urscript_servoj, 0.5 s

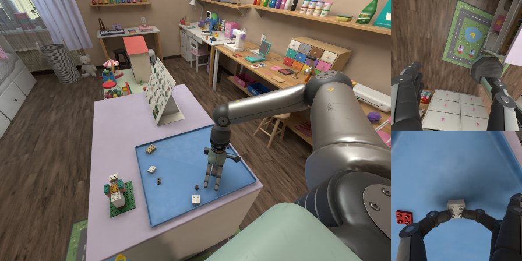R joints 96 61 -122 112 -63 -7 5, 436 -342 25, 0 0 -100, -68 73 0, 17, tips 0 -19 130, 23 100 132, 0 16 131, -23 99 133. L joints -7 139 -13 100 -57 44 -159, 421 556 331, 0 0 -100, 0 -100 0, 126, tips 0 76 145, 23 -74 147, 0 -74 147, -23 -74 147. Torso joints 725. Base. Head -32 43. Camera 124 -43 676, 62 -38 -69, -52 -85 0
servoj([1.6732, 1.0691, -2.1311, 1.9565, -1.1068, -0.1279, 0.0939]) # right
rq_move(220) # right
set_thumb([0.000, -0.019, 0.130]) # right
set_index([0.023, 0.100, 0.132]) # right
set_middle([0.000, 0.016, 0.131]) # right
set_ring([-0.023, 0.099, 0.133]) # right
servoj([-0.1301, 2.4198, -0.2203, 1.7391, -1.0008, 0.7601, -2.7815]) # left
rq_move(0) # left
set_thumb([0.000, 0.076, 0.145]) # left
set_index([0.023, -0.074, 0.147]) # left
set_middle([0.000, -0.074, 0.147]) # left
set_ring([-0.023, -0.074, 0.147]) # left
set_torso([0.725])
set_base([0.000, 0.000, 0.0000])
set_head([-0.5500, 0.7587])

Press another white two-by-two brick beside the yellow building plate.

servoj([1.7179, 1.0845, -2.1046, 1.9942, -1.1667, -0.1016, 0.1210]) # right
rq_move(251) # right
set_thumb([0.000, -0.012, 0.126]) # right
set_index([0.023, 0.091, 0.139]) # right
set_middle([0.000, 0.005, 0.125]) # right
set_ring([-0.023, 0.089, 0.139]) # right
set_base([0.000, 0.000, -0.0003])
